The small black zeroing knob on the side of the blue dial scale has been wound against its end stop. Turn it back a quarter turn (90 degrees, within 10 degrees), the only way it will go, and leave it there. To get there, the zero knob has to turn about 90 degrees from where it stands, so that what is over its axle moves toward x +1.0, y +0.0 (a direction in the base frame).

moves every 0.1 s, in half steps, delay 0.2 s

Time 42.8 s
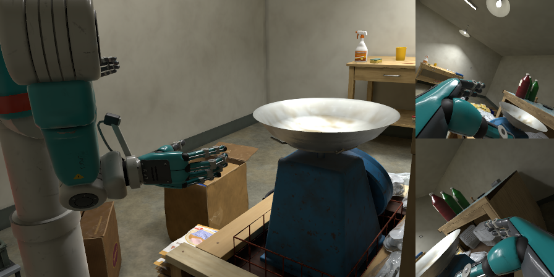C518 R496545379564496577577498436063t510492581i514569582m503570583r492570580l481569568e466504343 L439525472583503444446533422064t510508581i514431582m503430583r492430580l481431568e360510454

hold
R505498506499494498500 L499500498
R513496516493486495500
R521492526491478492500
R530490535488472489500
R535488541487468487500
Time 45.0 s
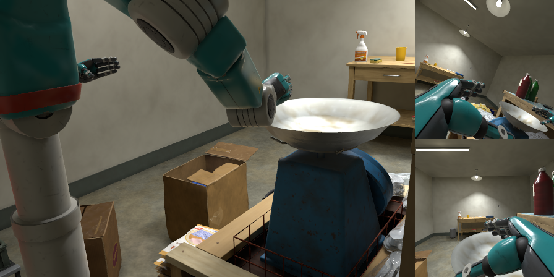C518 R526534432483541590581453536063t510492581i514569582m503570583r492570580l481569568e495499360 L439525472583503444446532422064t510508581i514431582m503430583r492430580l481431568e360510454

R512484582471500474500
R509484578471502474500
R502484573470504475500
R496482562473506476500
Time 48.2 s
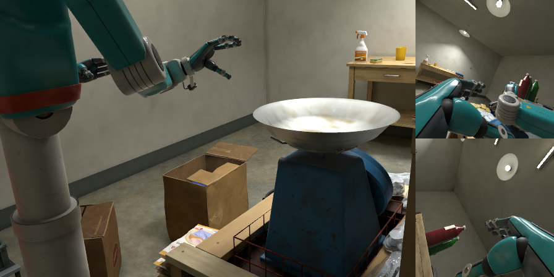C518 R513524464593521469532413538063t510492581i514569582m503570583r492570580l481569568e469519415 L439525472583503444446532422064t510508581i514431582m503430583r492430580l481431568e360510454

hold
hold
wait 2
R502498493
hold
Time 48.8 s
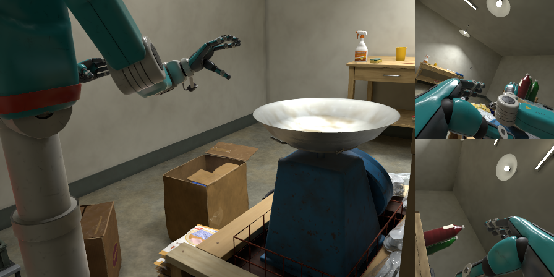C518 R513524464593521469532413538063t510492581i514569582m503570583r492570580l481569568e469519415 L439525472583503444446532422064t510508581i514431582m503430583r492430580l481431568e360510454

hold
hold
R499500496 L500500497
R499504496 L500506497
R501514494e503512503 L499514496e500510510
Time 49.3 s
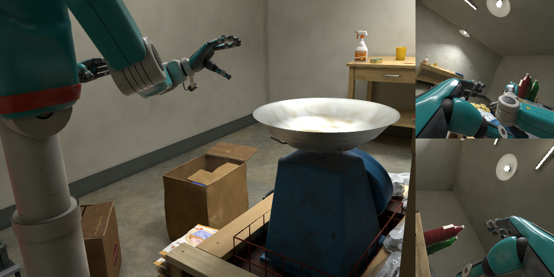C518 R513524463593521469532413538063t510492581i514569582m503570583r492570580l481569568e470519415 L439525472583503444446532422064t510508581i514431582m503430583r492430580l481431568e360510454

R501526494e504528502 L499524496e498520514
R500536497e501540502 L500534497e498532514
R500544497e498542504 L500544497e502538512
R500552497e495542507 L500552497e505542509
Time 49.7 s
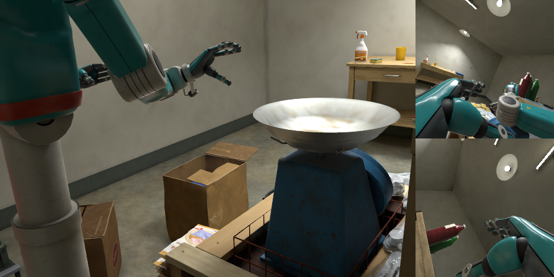C518 R513529463593521469532413538063t510492581i514569582m503570583r492570580l481569568e470524415 L439530472583503444446533422064t510508581i514431582m503430583r492430580l481431568e359514456

R499550496e497542505 L500552497e505542509
R499544496e500542503 L499546496e503540507
R501542494e500542503 L499542496e501540507
R502542496e500542503 L500540497e502540506
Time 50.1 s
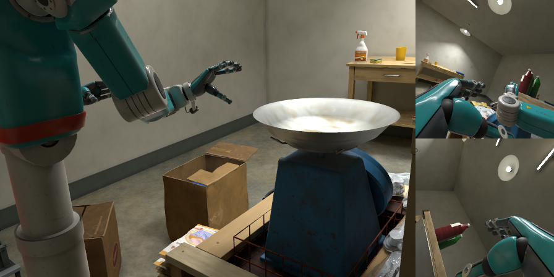C518 R513540463593521469532413538063t510492581i514569582m503570583r492570580l481569568e469533415 L439541472583503444446532422064t510508581i514431582m503430583r492430580l481431568e360523457

R500540497e500542503 L500538497e501540507
R500540497e500542503 L500540497e501540507
R499544496e500542503 L500544497e502542506
R499542496e501542502 L500542497e502540506
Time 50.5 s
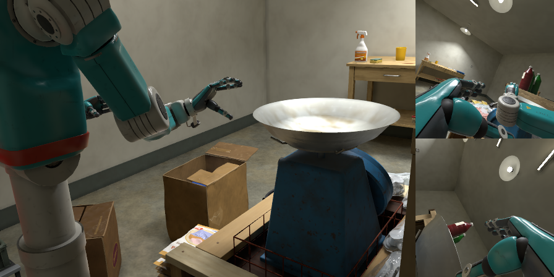C518 R513549463593521469532413538063t510492581i514569582m503570583r492570580l481569568e469543415 L439550472583503444446532422064t510508581i514431582m503430583r492430580l481431568e360531458

R499538496e501542502 L499538496e501538507
R500538497e500542503 L499540496e501538507
R500542497e500544503 L500542497e502540506
R500542497e501544502 L500542497e502542506
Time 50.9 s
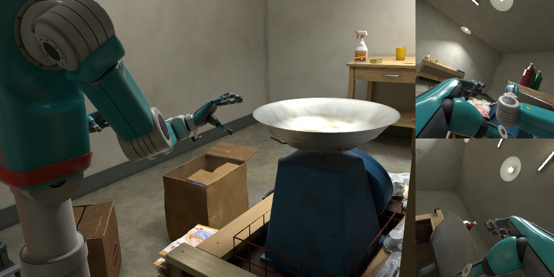C518 R513558463593521469532413538063t510492581i514569582m503570583r492570580l481569568e469552415 L439559472583503444446533422064t510508581i514431582m503430583r492430580l481431568e360539459

R501540494e501546502 L500542497e502540506
R501540494e501544502 L500542497e502540506
R500542497e500542503 L500542497e502540506
R500540497e500544503 L499538496e501538507
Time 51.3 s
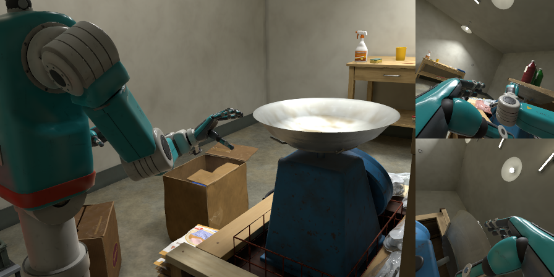C518 R513567463593521469532413538063t510492581i514569582m503570583r492570580l481569568e469561415 L439568472583503444446532422064t510508581i514431582m503430583r492430580l481431568e360548460

R500538497e501544502 L499538496e501538507
R499538496e501544502 L500538497e501538507
R499534496e501544502 L500534497e500536510
R500524497e502540499 L500524497e498528510
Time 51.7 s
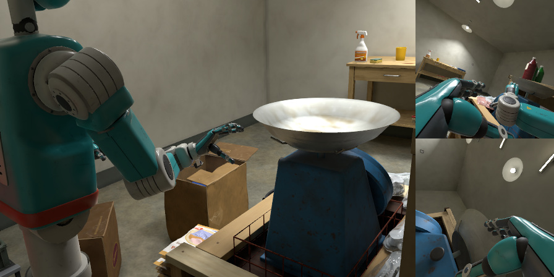C518 R513575463593521469532413538063t510492581i514569582m503570583r492570580l481569568e470571415 L439576472583503444446532422064t510508581i514431582m503430583r492430580l481431568e360555461

R500512497e501524502 L500514497e499516508
Le502504506
L499500496
hold
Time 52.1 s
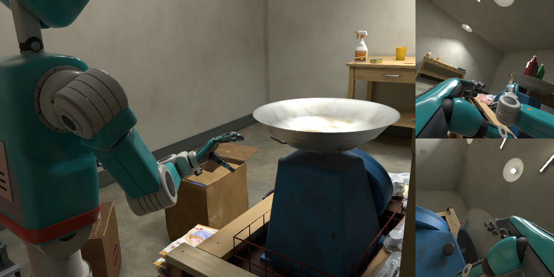C518 R513579463593521469532413538063t510492581i514569582m503570583r492570580l481569568e470576414 L439580472583503444446533422064t510508581i514431582m503430583r492430580l481431568e359559463

hold
hold
R523504494t500510501i500490501m500489500r500489500l500492504
R548510490t500512501i500488501m500488500r500488500l500491504
R567512482t500513500i500488500m500488500r500489500l500490504
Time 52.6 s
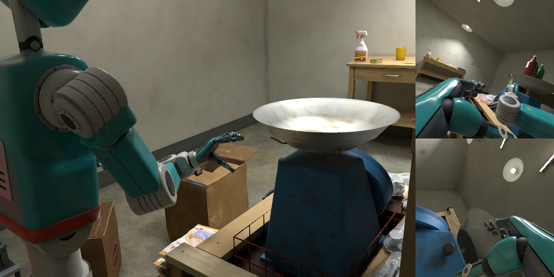C518 R513579463593521469532413538063t510492581i514569582m503570583r492570580l481569568e470576414 L439580472583503444446533422064t510508581i514431582m503430583r492430580l481431568e360559463

R574512477t500504500i500500499m500499500r500496500
R570510472t501513499i500494500m500496500r500495500l500495501
R560508470t500503500i500497500m500496500
R546506474t501519496i500490499m500494499
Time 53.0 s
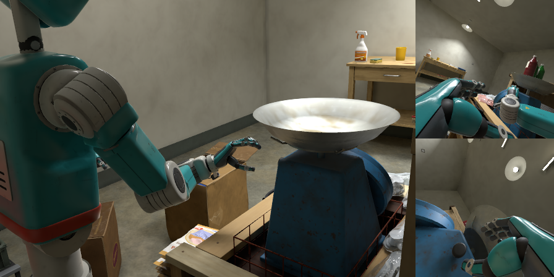C518 R527581460593521469532413538043t510505582i514558583m503558583r492558580l481558572e477574413 L439580472583503444446533422064t510508581i514431582m503430583r492430580l481431568e360559463

R532502479t499497500i500499500m500497500
R520500487
R512500490
hold
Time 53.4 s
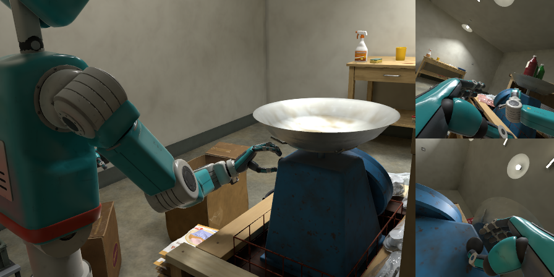C518 R536583455593521469532413538027t510515581i514552583m503553582r492554580l481555573e480573411 L439580472583503444446533422064t510508581i514431582m503430583r492430580l481431568e359559463

hold
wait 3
R497498497
hold
hold
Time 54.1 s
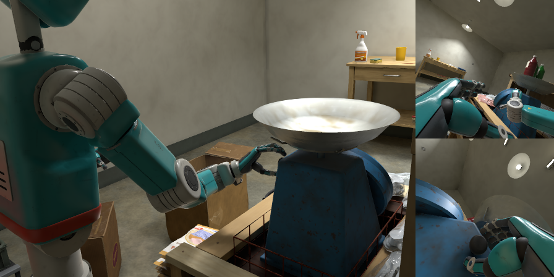C518 R537583455593521469532413538035t509508582i514554583m503553583r492554580l481555573e481573411 L439580472583503444446532422064t510508581i514431582m503430583r492430580l481431568e359559463

hold
Rt501506500i500495500m500495500r500495500l500497500
hold
Ri500495500m500495500r500495500l500497499
Rt500505500i500494500m500495500r500495500l500497499
Rt500504500i500494500m500495500r500495500l500496500
